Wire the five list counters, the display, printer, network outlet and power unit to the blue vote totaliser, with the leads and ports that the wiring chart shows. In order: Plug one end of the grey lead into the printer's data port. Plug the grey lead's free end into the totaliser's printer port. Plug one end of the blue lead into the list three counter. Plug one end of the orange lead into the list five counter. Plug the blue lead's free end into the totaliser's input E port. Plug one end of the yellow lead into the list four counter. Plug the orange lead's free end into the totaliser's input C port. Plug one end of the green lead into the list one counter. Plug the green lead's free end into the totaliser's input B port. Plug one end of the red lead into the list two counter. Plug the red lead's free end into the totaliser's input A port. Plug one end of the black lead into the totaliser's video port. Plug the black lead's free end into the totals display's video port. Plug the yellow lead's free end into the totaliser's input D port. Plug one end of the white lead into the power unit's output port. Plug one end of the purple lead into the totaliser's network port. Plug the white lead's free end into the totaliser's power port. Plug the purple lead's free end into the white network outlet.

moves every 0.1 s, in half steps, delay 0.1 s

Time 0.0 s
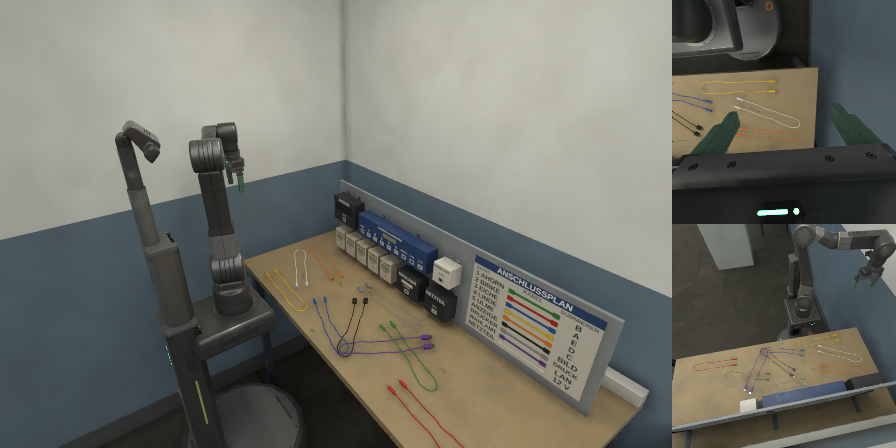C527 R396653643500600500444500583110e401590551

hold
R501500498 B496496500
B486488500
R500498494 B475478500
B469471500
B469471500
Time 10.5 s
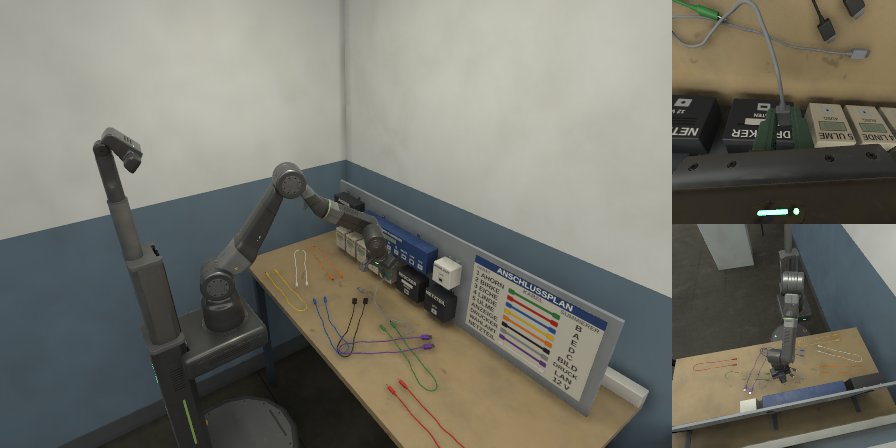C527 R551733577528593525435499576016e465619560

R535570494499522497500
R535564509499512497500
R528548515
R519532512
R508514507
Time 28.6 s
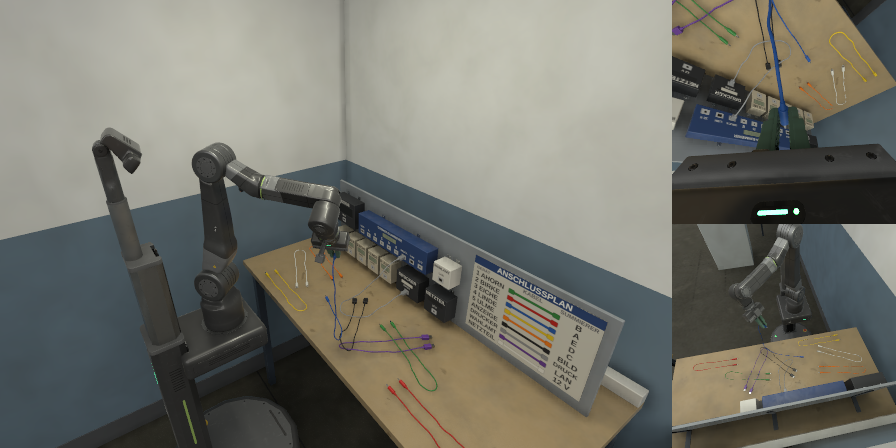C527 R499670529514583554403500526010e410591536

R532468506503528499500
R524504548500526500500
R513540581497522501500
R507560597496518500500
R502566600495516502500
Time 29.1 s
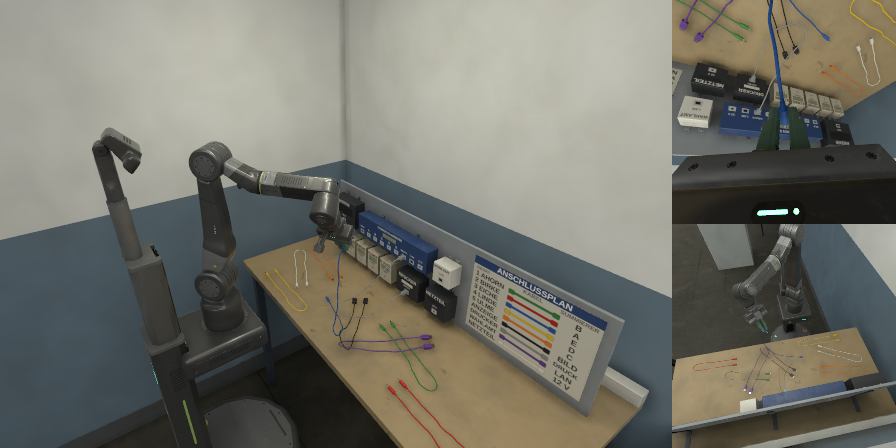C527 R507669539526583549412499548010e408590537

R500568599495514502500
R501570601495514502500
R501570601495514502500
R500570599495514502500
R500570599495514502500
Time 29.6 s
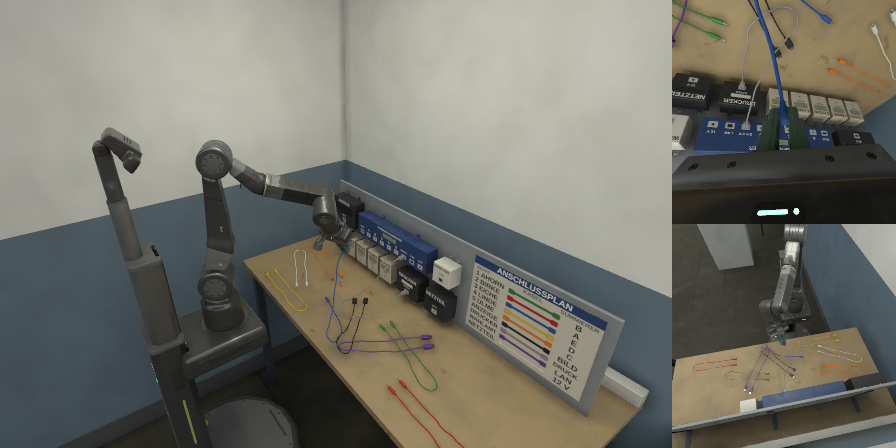C527 R508688566530586541420500560010e409591542

R500570599494514504500
R500570599496514505500
R499570601497514503500
R502570600497512503500
R502570600497512503500
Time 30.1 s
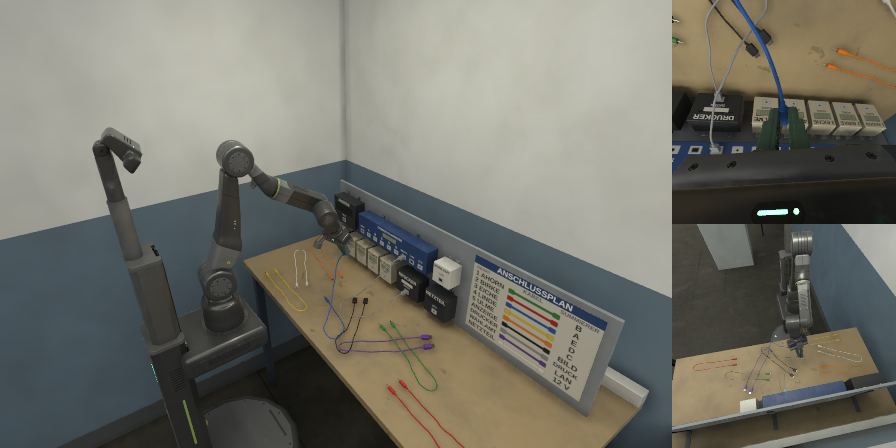C527 R509708594532589533429500570010e421594554

R502570600497514503500
R499568601497514503500
R500568599497514503500
R500570599496514505500
R501570595496512505500
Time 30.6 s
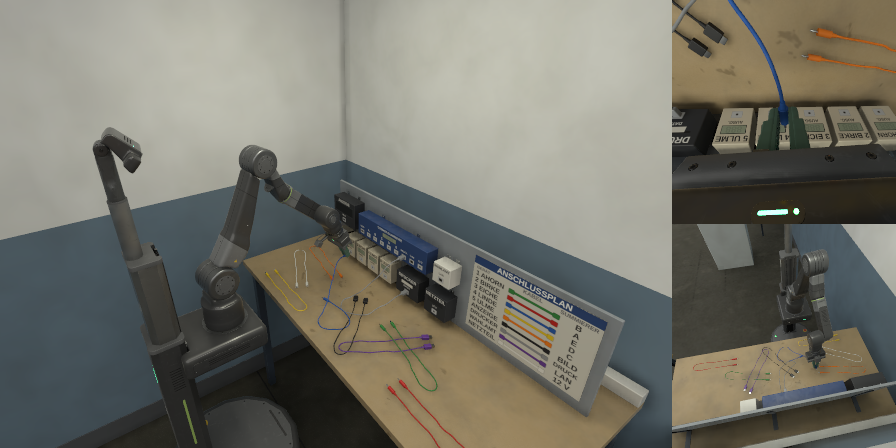C527 R510727621532591525439500579010e435604576

R506570588497510503500
R516570573499508502500
R526568555499506502500
R528558539
R525544523
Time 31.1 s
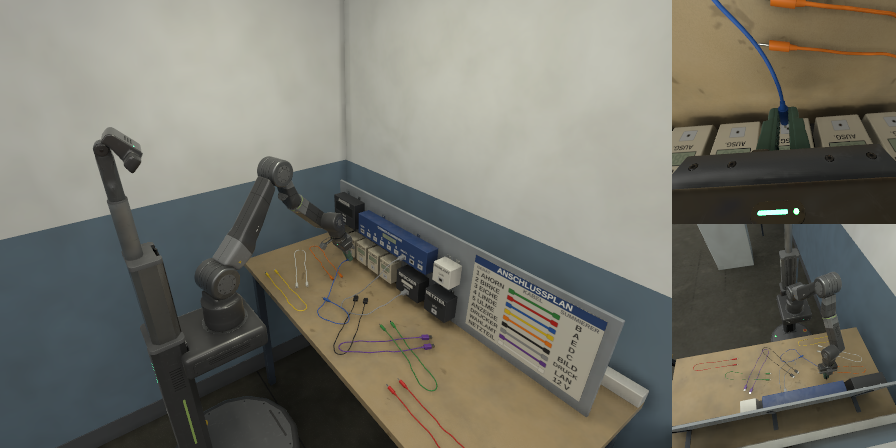C527 R516748643531593519446500584010e447623598

R515526510
R506510502
hold
hold
hold
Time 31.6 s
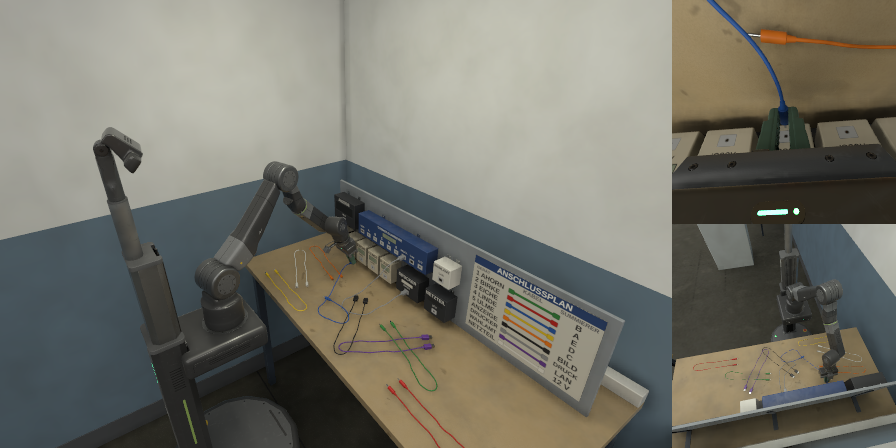C527 R518751644531593520446500584010e449627601

hold
R501498498
hold
hold
R499498497
hold
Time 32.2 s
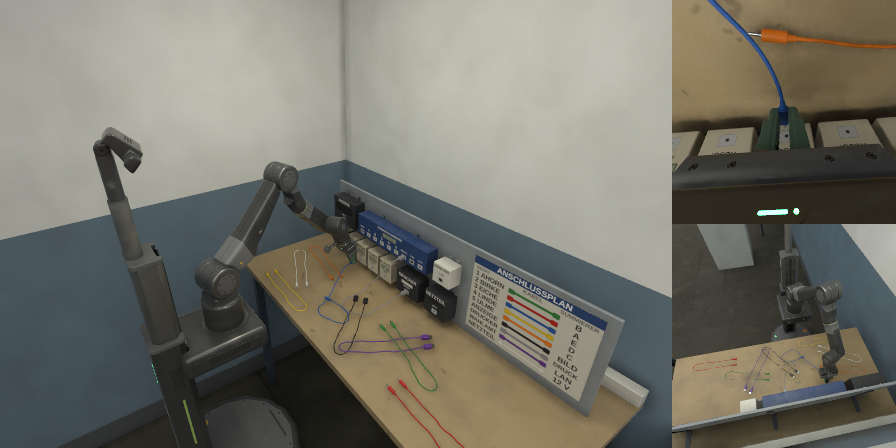C527 R519751644531593520446500584010e449627600

R499498497
R500498500
R509498506503502499500
R517496511
R519496512
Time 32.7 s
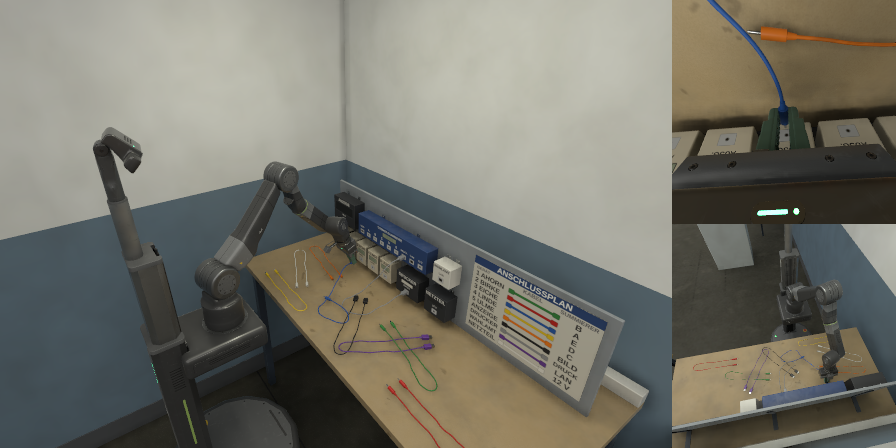C527 R519751645531593520446500584010e450627601

R517498511
R517498511
R517498511
R521498513
R519498512
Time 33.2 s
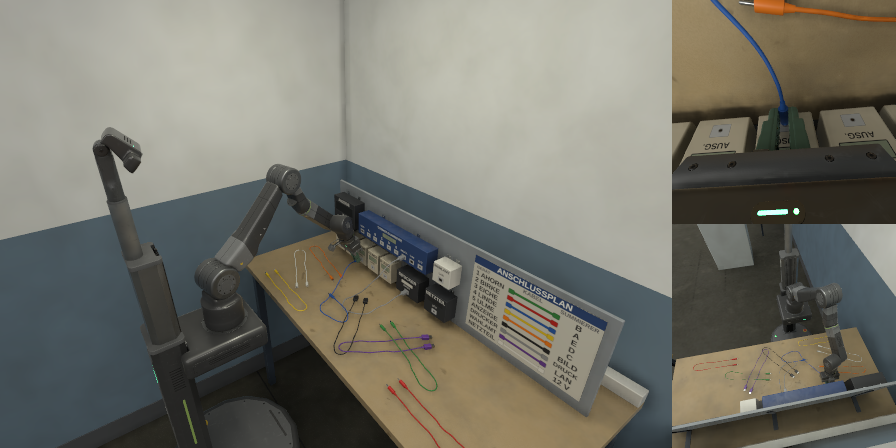C527 R524751648531593520446500584010e452630602

R518498509
hold
hold
hold
R504498501
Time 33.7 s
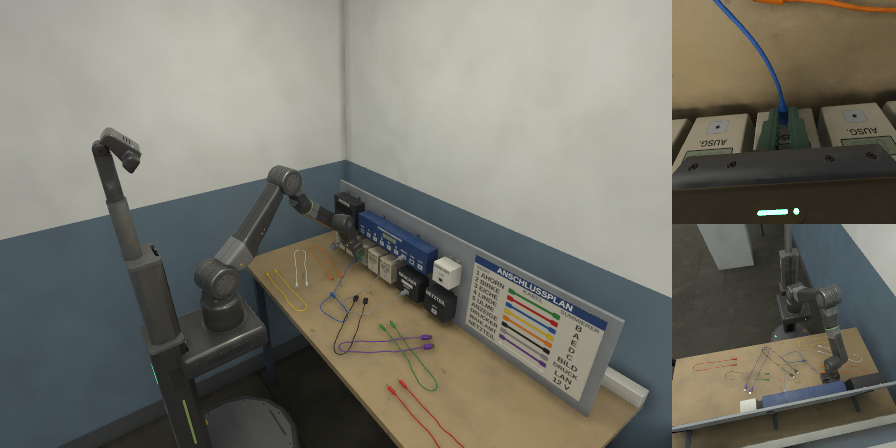C527 R525751649530593520446500584010e453631602

R497498497
R495498496
hold
hold
hold
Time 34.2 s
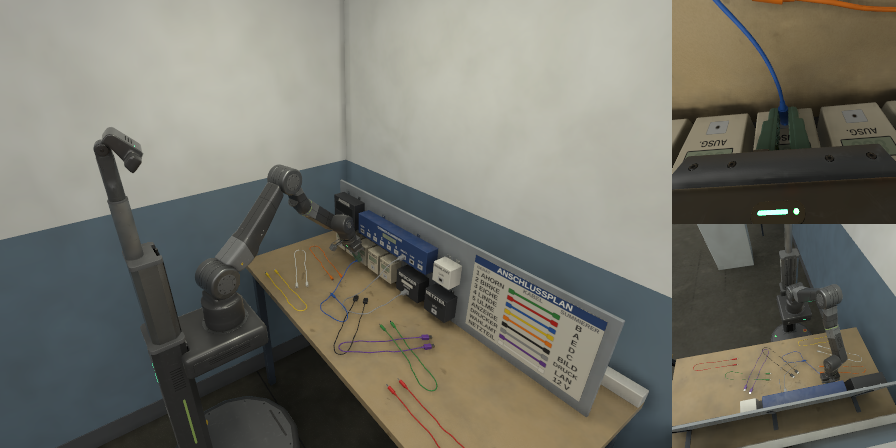C527 R525751649531593521446499584010e452631602

hold
hold
hold
hold
hold
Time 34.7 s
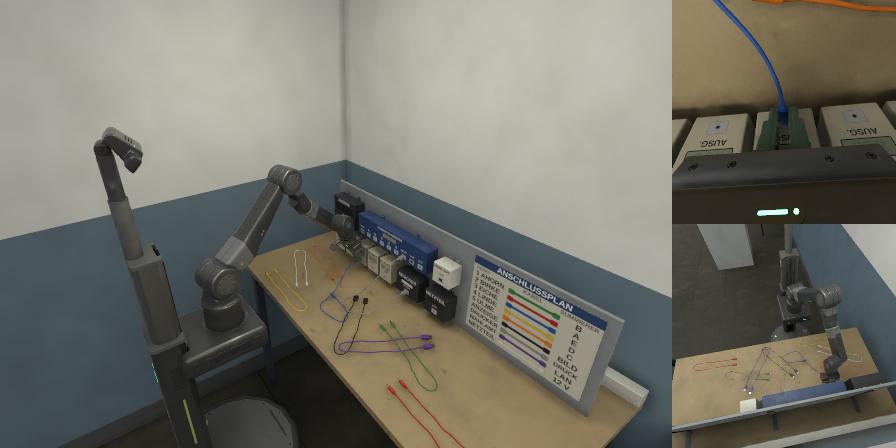C527 R525751649532593521446500584010e452630602

hold
hold
R495498496500500500514
hold
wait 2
R499496497
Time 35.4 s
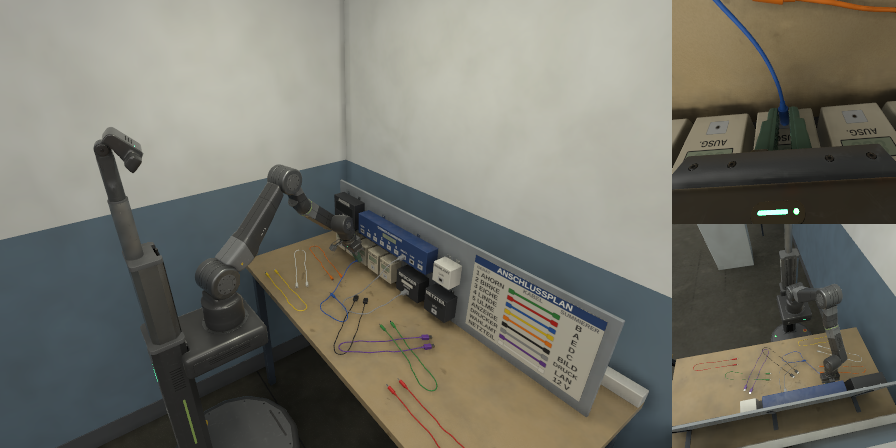C527 R525751648532593521446500584024e452630602

hold
R495490496
R488474491
R478454485500506500500
R463434475500516500500
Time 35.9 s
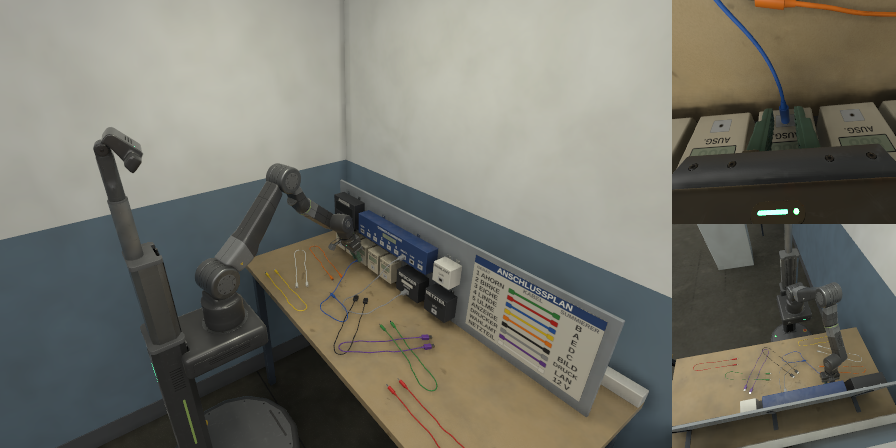C527 R524747647532593521447499585024e449626599

R460428471500534500500
R468438477499554502500
R477450482499566502500
R481456484500570500500
R479466483500570500500
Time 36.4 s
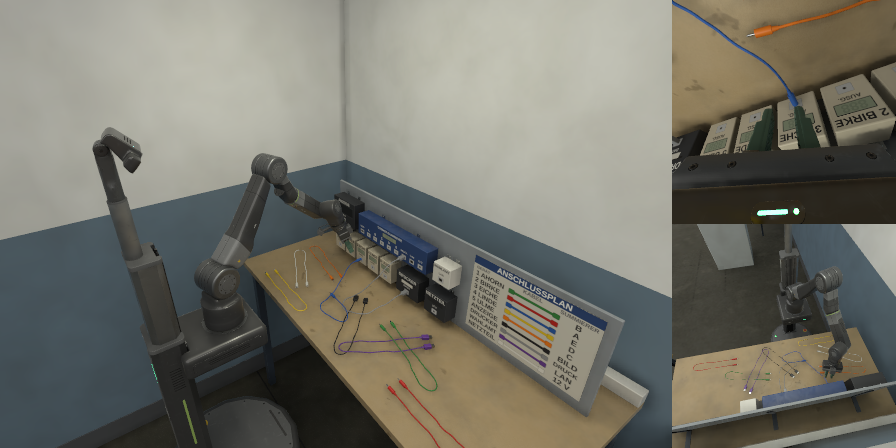C527 R515732642536593507482499598024e440617595

R479484483500570500500
R479504483500570500500
R479522483500570500500
R478540485499568502500
R478556485500568500500
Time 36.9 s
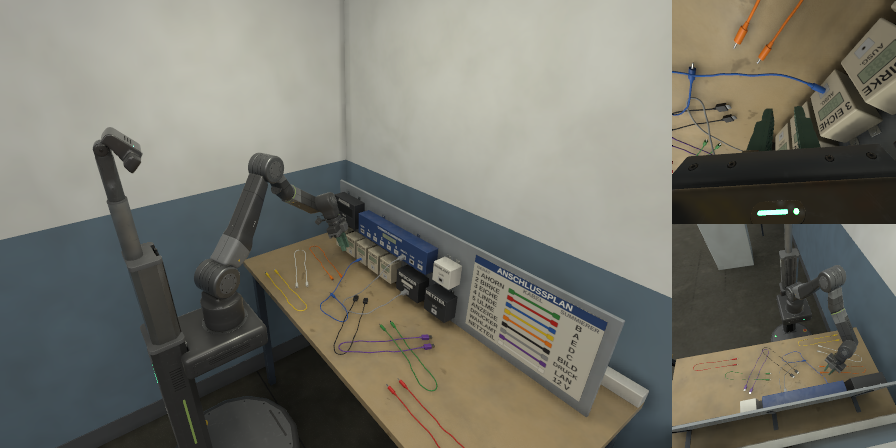C527 R510730638533593483548499588024e437618600

R479564483500568500500
R478562485500562500500
R484552487500550500500
R488536491500536500500
R492520493500522500500
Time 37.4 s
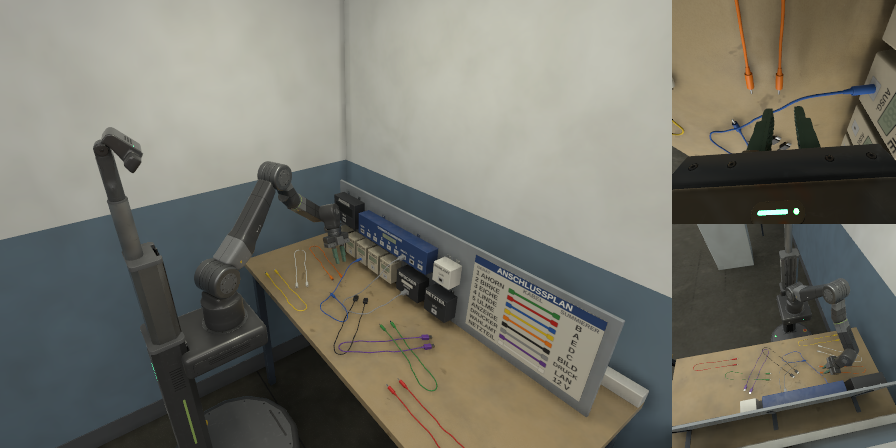C527 R504746634517593467589499546024e443630609

hold
R499500497
hold
hold
R501516498
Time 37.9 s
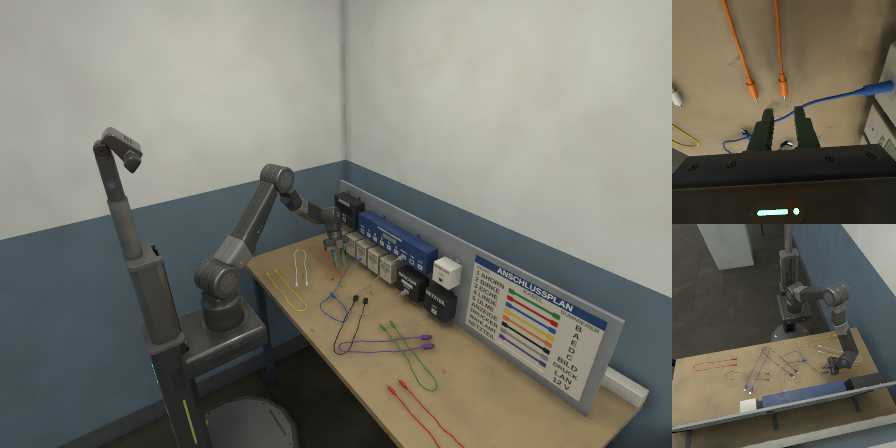C527 R503749634514593466593500537024e444632610

R501534498
R500544500499500502500
R501546498
R501540498
R499530497
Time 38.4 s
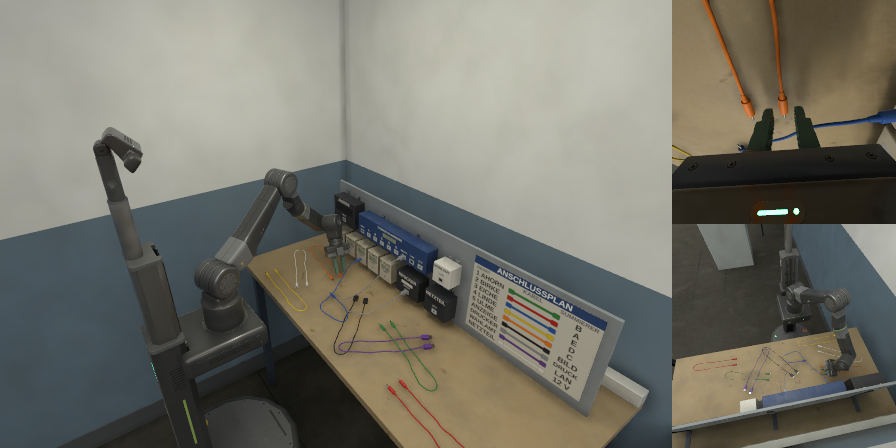C527 R504760634513593465593501537024e447639614

R498516499
hold
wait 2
R499498497500500500476
hold
hold
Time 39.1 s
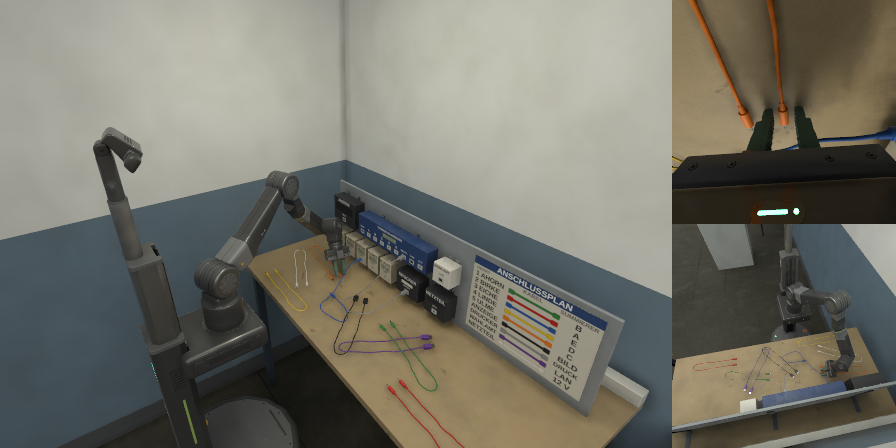C527 R504763634513593465593501537024e448640615

hold
hold
hold
R501488498
R501472498
R503448493500492500500
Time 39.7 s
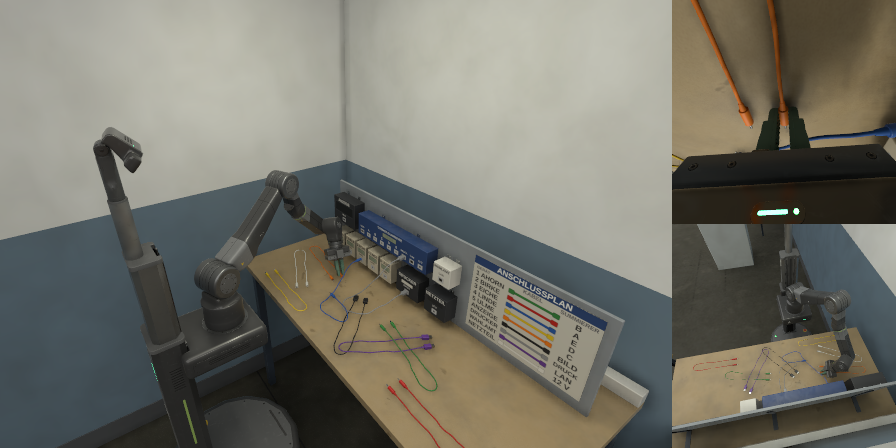C527 R504761634513593465593501537010e448640614

R510426487500482500500
R520412478502470501500
R530410467502452501500
R538418459500440500500
R541430456500436500500
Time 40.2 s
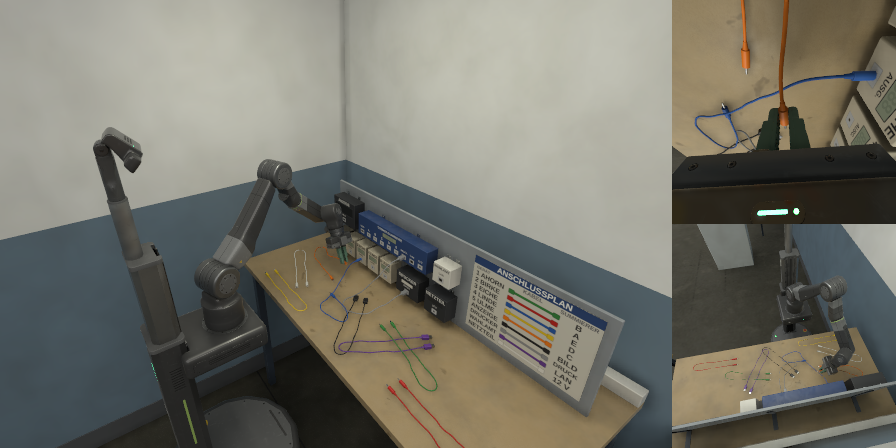C527 R509740628523593472577500563010e443625604

R543446457500434500500
R542462459501432498500
R542480459501432498500
R543496457500432500500
R541516456500432500500
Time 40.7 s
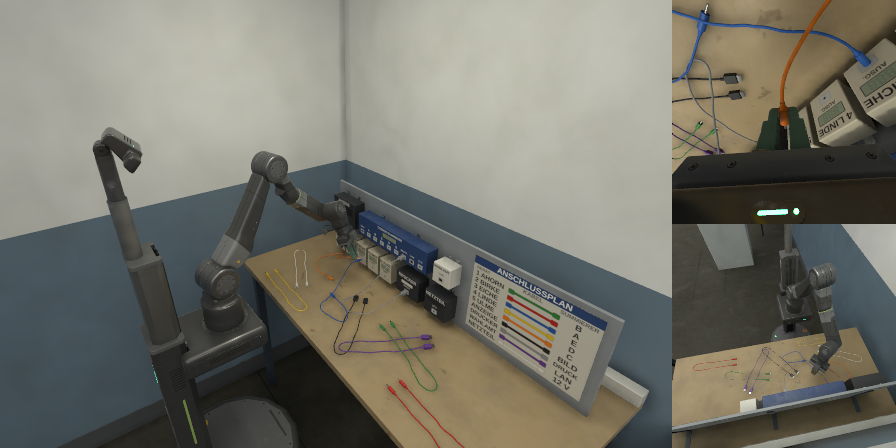C527 R521729617535593492523500597010e442613588

R540534458500432500500
R539544462500434500500
R538548463500438500500
R540550470500444500500
R546554488500456500500
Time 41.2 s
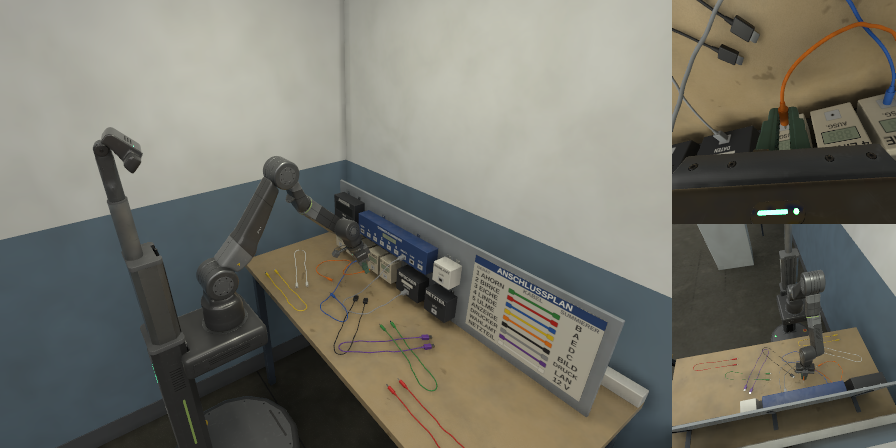C527 R532740606533593514463500593010e453616580

R545552505500470500500
R534540511500486500500
R522524511
R509508506
hold
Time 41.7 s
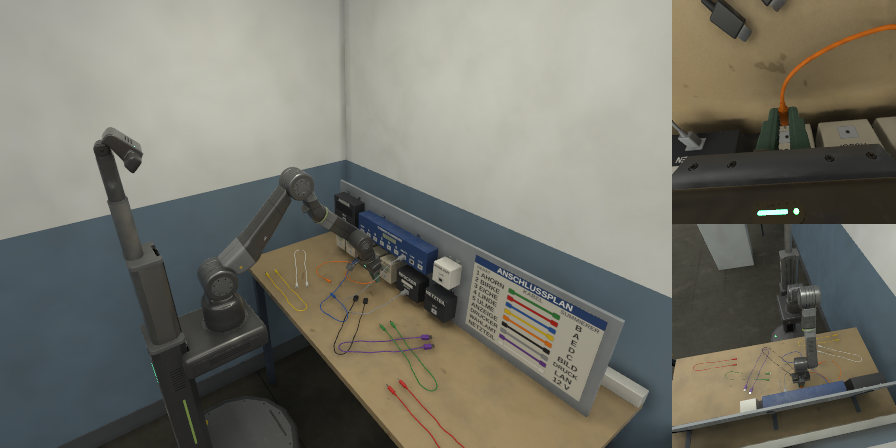C527 R542752607530593520446499584010e465626580

hold
hold
R498498499500498500500
hold
R505498504
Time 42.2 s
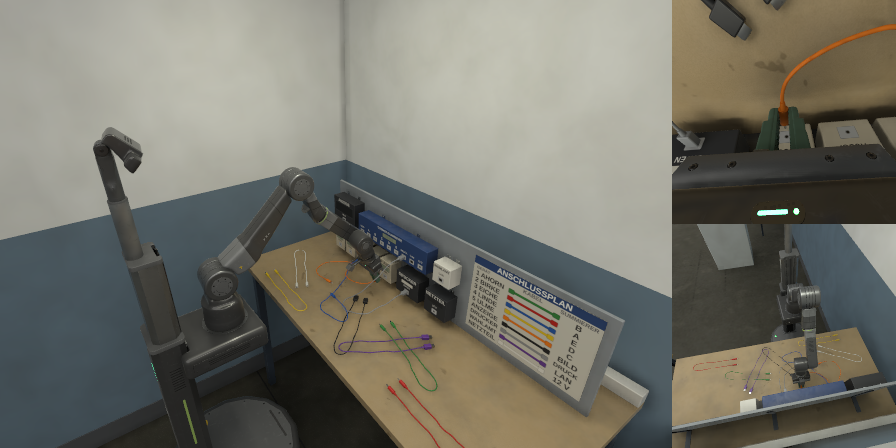C527 R542752607530593520446499584010e465627580

R513496510501500498500
R518498514
R518498514501498498500
R516498513
R517498511
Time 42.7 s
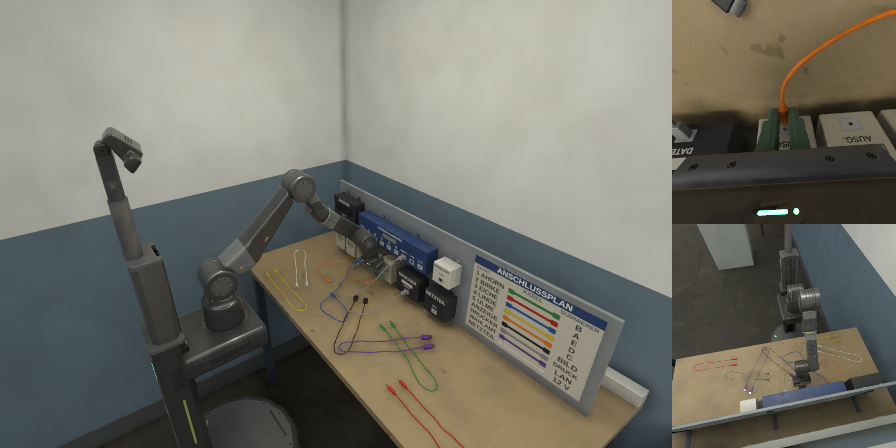C527 R547751610531593520445500584010e467629582

R518498514
R518498514
R518498514
hold
hold
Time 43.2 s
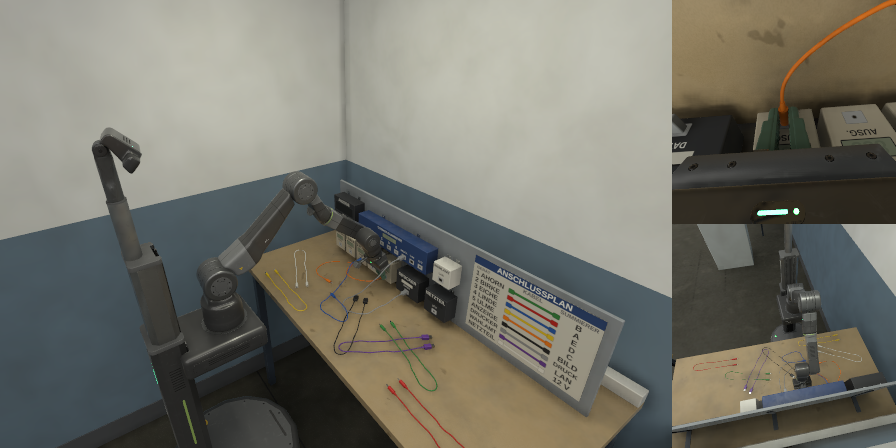C527 R549751611529594520445500584010e468632583

R503498503
R496498499
R494498498
hold
hold
R496498499500500500513
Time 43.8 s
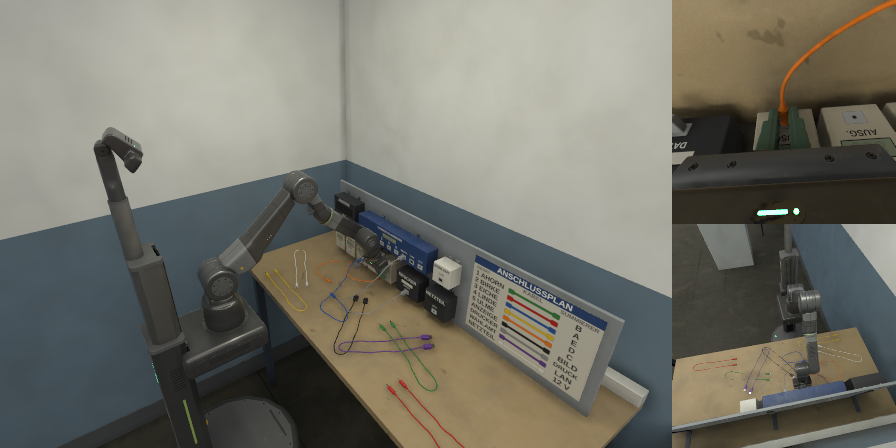C527 R549751611531593520445500584010e468631582

hold
hold
hold
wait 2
R494490498
R488474493
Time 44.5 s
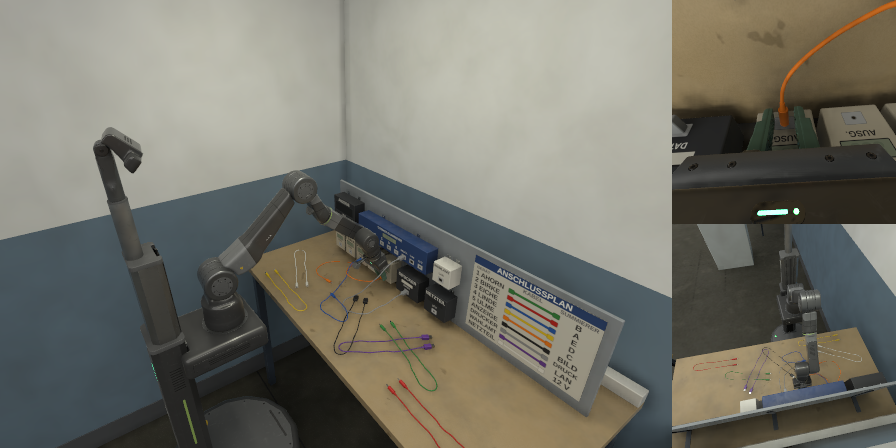C527 R549751611531593520445500584023e467630582

R477452487
R468430479
R455420473500490500500
R440424472500474500500
R424442470500458500500
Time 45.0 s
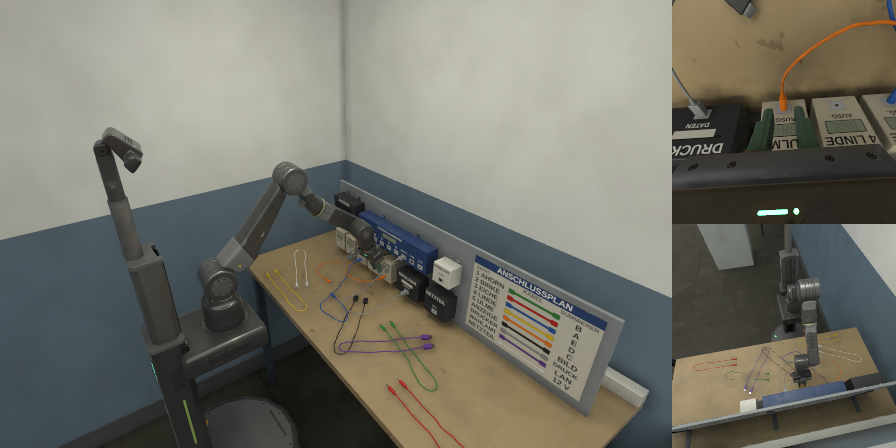C527 R540735606530593522440500580023e455615574

R406466465500444500500
R398486464499436502500
R398500464499432502500
R406514471500430500500
R416526480500430500500
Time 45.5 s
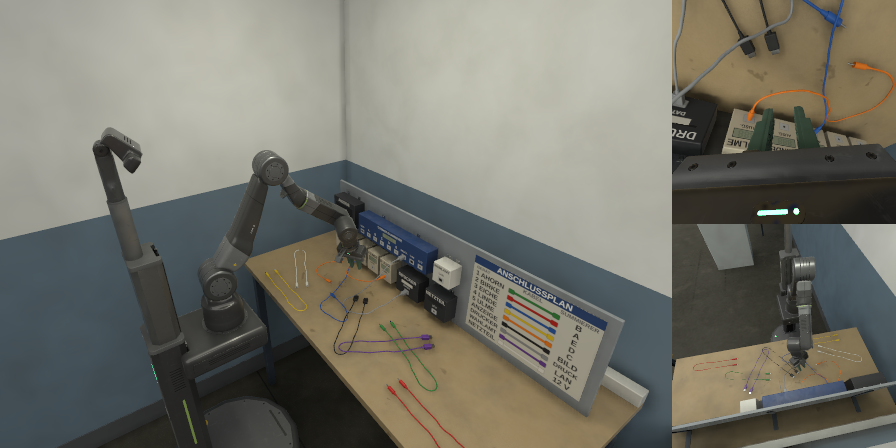C527 R514729597514593535407500536023e444605564

R430538487499430502500
R441550496499430502500
R452558501502432501500
R462560504502436501500
R470550505500448500500
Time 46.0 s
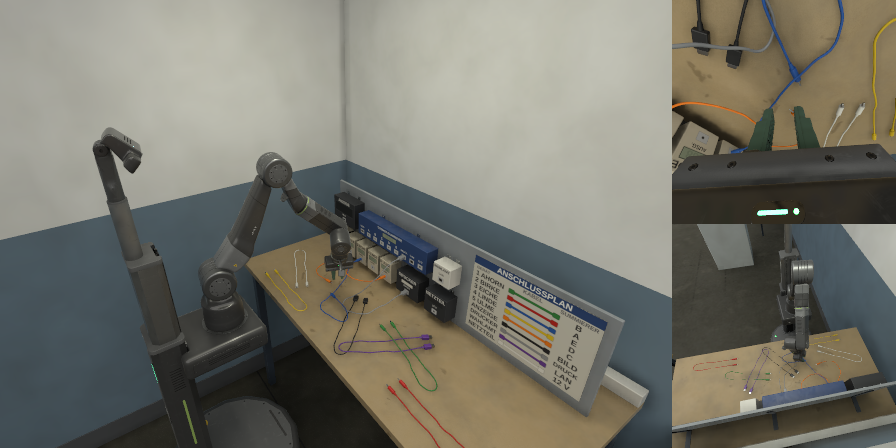C527 R499740596492593536403500477023e450609566

R479534505500464500500
R487518501500480500500
hold
R498500499
R498498499500500500500
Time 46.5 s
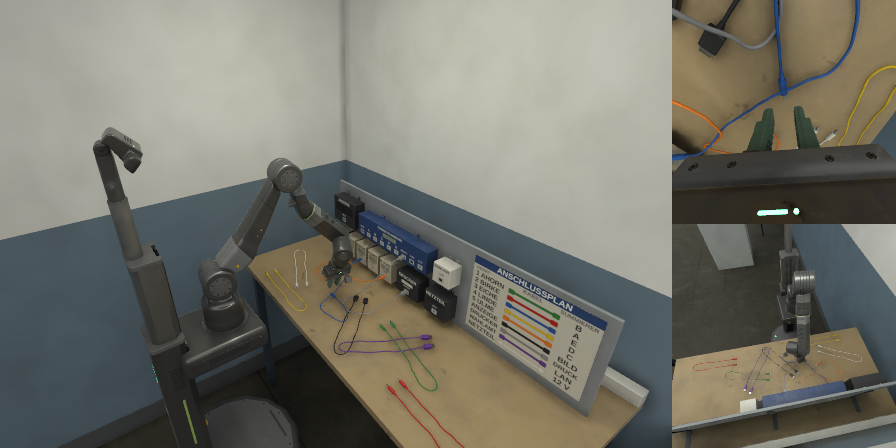C527 R494749597481593532414500449023e457615570

hold
R498512499500500500493
R498532499
R498544499
R498546499
R499540497
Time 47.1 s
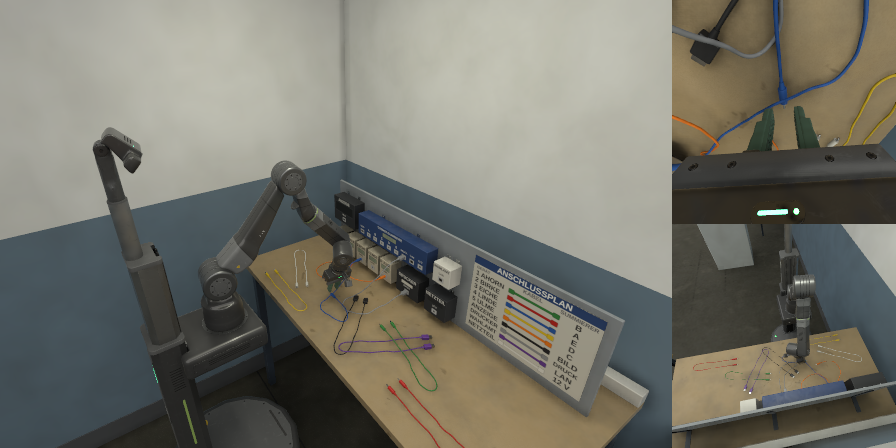C527 R494755597481593532414500449016e461619572

R499532497
R498522499
hold
hold
R498492499498500499503
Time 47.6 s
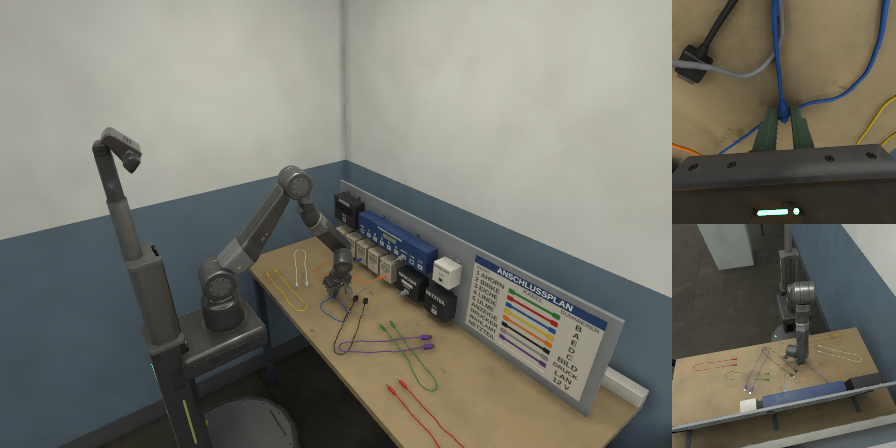C527 R494762597481592533414500449016e465623573

R499476497
R507476483
R516482470
R518502471
R513520479
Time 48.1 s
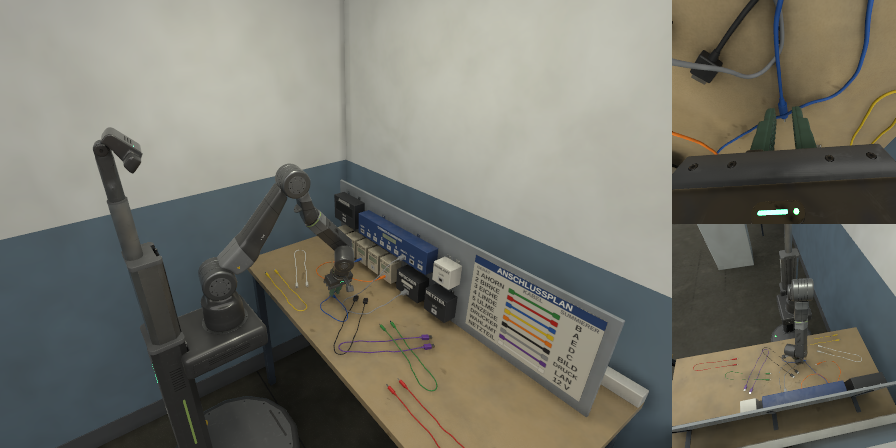C527 R496758593481593532414500449019e463620570

R500526496
R489520511
R483510521
R482502523
R482498525
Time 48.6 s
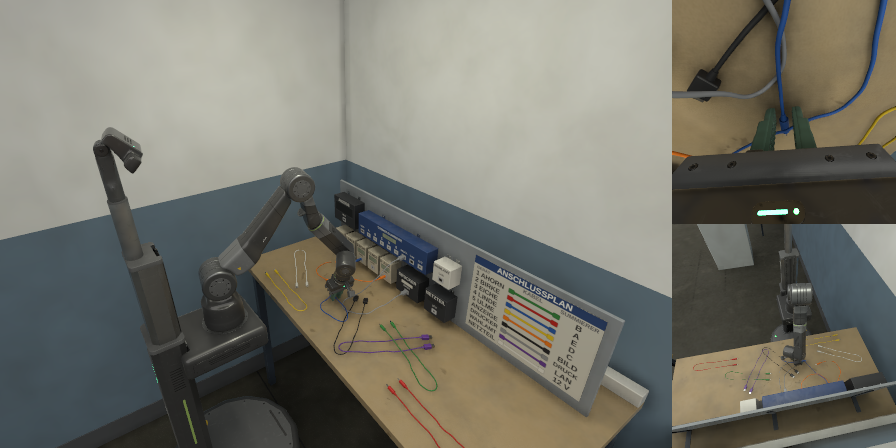C527 R496763594481593532414500449019e466624573

R483498526
R483498528
R484498524
R493498508
R504500491
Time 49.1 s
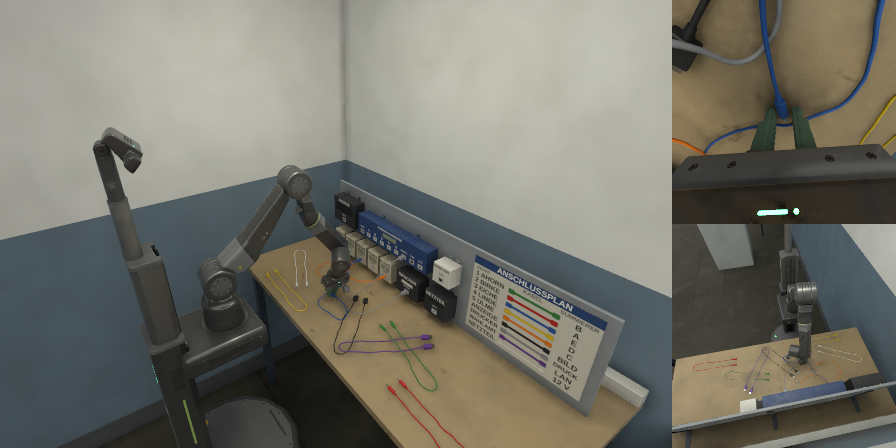C527 R492763600481593532414500449019e464623576

R511500478
R511498478
R505498487
hold
hold
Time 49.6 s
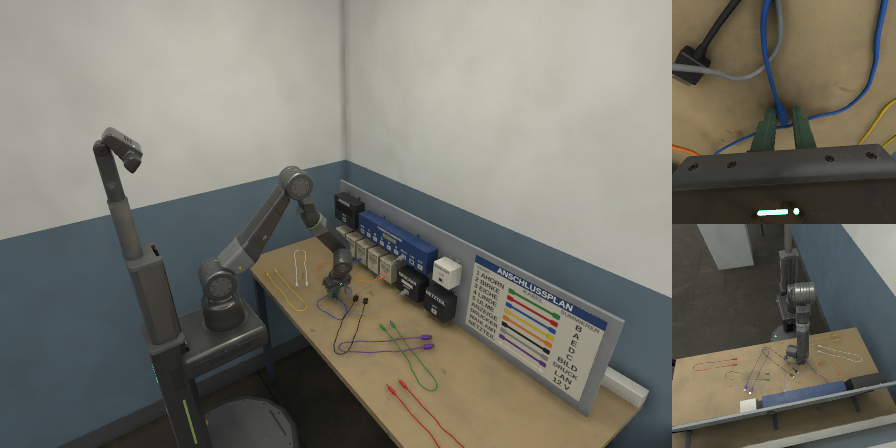C527 R494763597481593532414500449019e465623574

hold
hold
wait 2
R499500502
hold
hold
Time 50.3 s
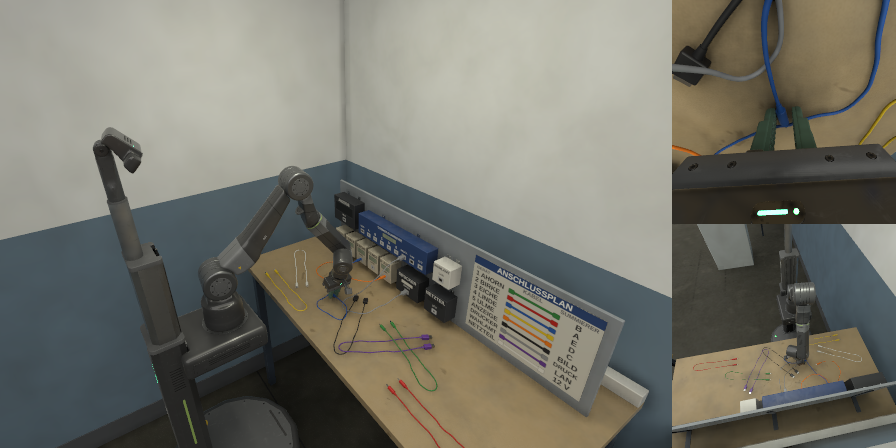C527 R494763597481593532414500449019e465624574

hold
hold
R498498499500500500481
hold
hold
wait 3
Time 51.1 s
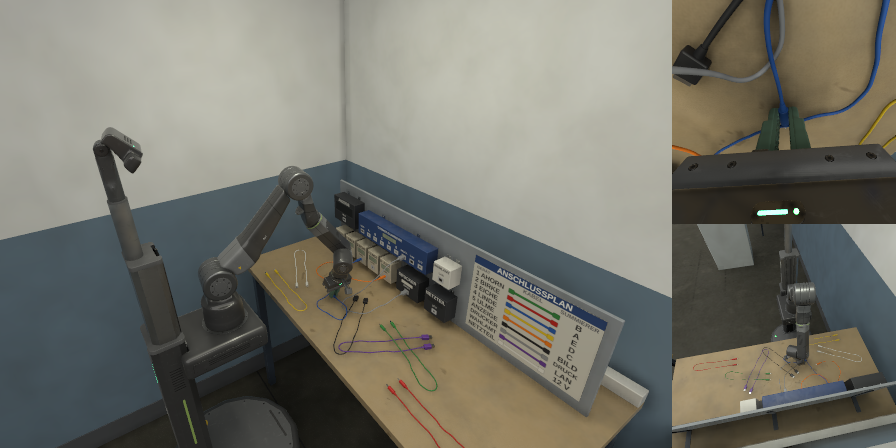C527 R494763597481593532414500449010e465624574

R500498496
R507492483
R515480474
R516456470
R515430474
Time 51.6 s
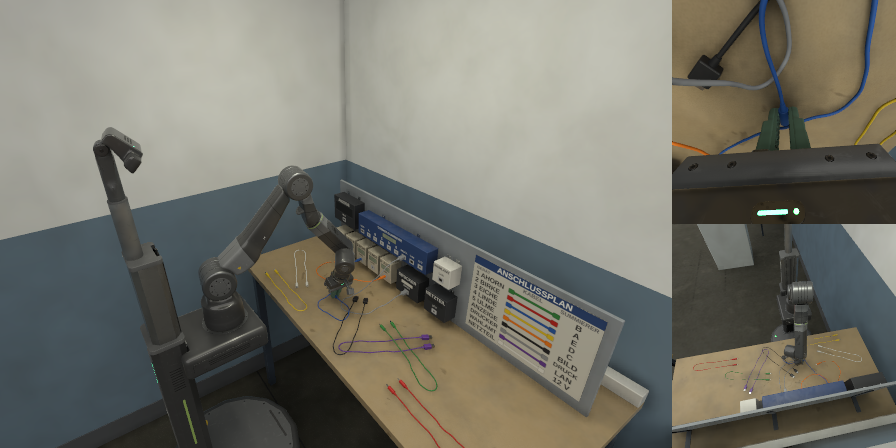C527 R496760593481593532414500449010e465623572

R505406483500502500500
R499392487499508502500
R497386481501516503500
R496388473502524501500
R495394464502530501500
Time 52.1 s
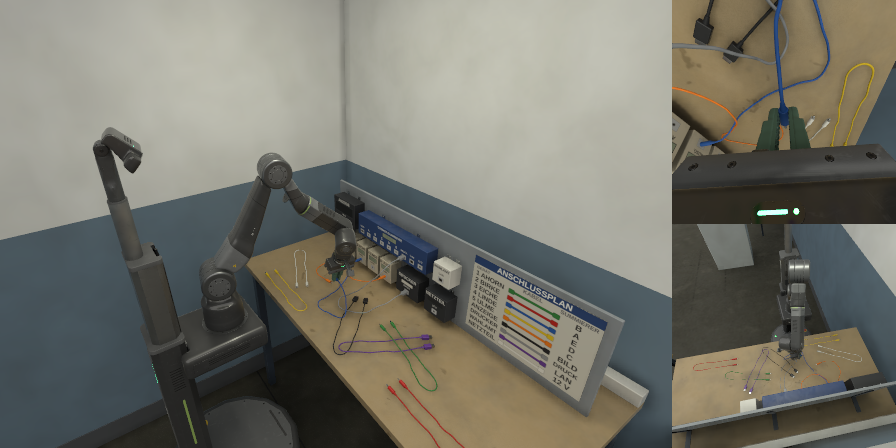C527 R498732587484592534410500457010e450608562

R493400458504534501500
R493402458504536501500
R495402459502536501500
R493402457502536501500
R495404457502536501500
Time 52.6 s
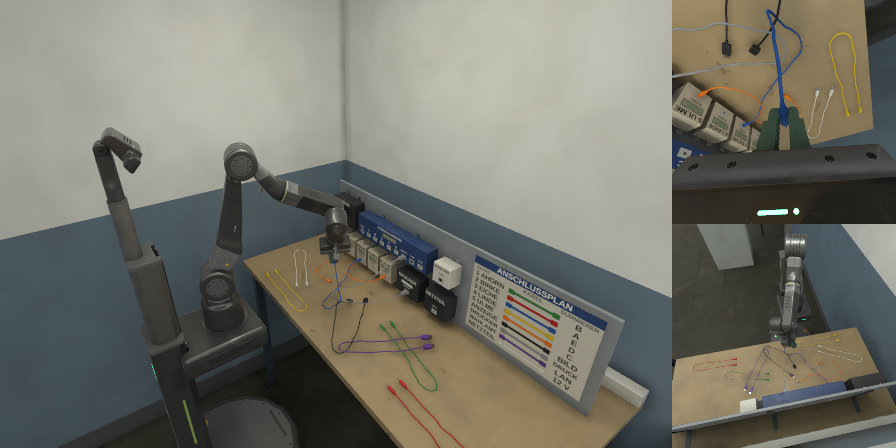C527 R496704576496591540401500490010e426595549

R501412464502536501500
R509426471502536501500
R520442482502536501500
R530460495502536501500
R542480508500536500500
